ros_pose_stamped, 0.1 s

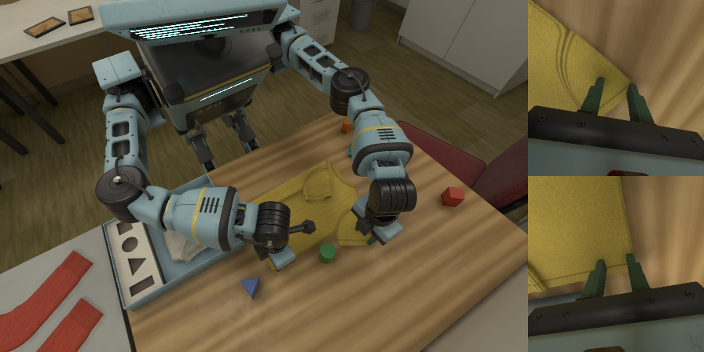R 625 -116 768, -1 0 -100, 100 -2 -1, 32. L 704 122 768, 0 0 -100, 100 0 0, 36. Base. Camera 813 -212 1456, -51 24 -83, 52 85 -6
right_pose: {position: {x: 0.6246, y: -0.1161, z: 0.7681}, orientation: {x: -0.713, y: -0.701, z: 0.002, w: 0.001}}
right_gripper: {position: 0.0315}
left_pose: {position: {x: 0.7035, y: 0.1225, z: 0.7684}, orientation: {x: -0.706, y: -0.708, z: 0.000, w: 0.003}}
left_gripper: {position: 0.0358}
base: {forward: 0.0000, left: 0.0000, turn_left: 0.000}

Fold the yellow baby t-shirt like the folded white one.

right_pose: {position: {x: 0.6246, y: -0.1161, z: 0.7661}, orientation: {x: -0.713, y: -0.701, z: 0.002, w: 0.001}}
right_gripper: {position: 0.0321}
left_pose: {position: {x: 0.7035, y: 0.1225, z: 0.7659}, orientation: {x: -0.706, y: -0.709, z: 0.000, w: 0.002}}
base: {forward: -0.0001, left: 0.0002, turn_left: 0.000}
